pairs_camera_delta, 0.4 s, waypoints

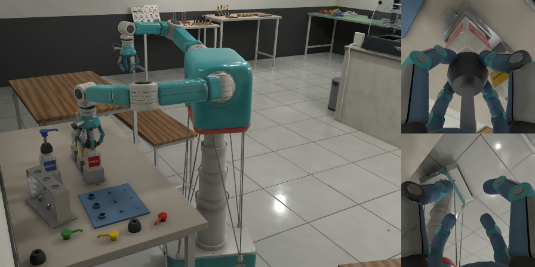R -383 -347 2142, -1 92 39, 87 -18 46, 49, tips 0 -31 123, 31 0 123, 0 31 123, -31 0 123. L -434 41 1584, -2 92 38, -91 14 -39, 38, tips 0 25 123, 26 0 122, 0 -25 123, -25 0 123. Base. Camera 825, 2 -92 -39

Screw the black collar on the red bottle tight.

R: position x=+0 y=+0 z=+0 rotation rx=+0.4 ry=+0.3 rz=+0.3 grip=-1 thumb thumb_x=+0 thumb_y=+0 thumb_z=+0 index index_x=-1 index_y=+0 index_z=+0 middle middle_x=+0 middle_y=-1 middle_z=+0 ring ring_x=+1 ring_y=+0 ring_z=+0 | L: position x=+0 y=+0 z=+1 rotation rx=-1.2 ry=+47.5 rz=+19.6 grip=-15 thumb thumb_x=+0 thumb_y=-15 thumb_z=-7 index index_x=-22 index_y=+0 index_z=-10 middle middle_x=+0 middle_y=+23 middle_z=-10 ring ring_x=+22 ring_y=+0 ring_z=-11 | base forward=+0 left=+0 turn_left=+0.0
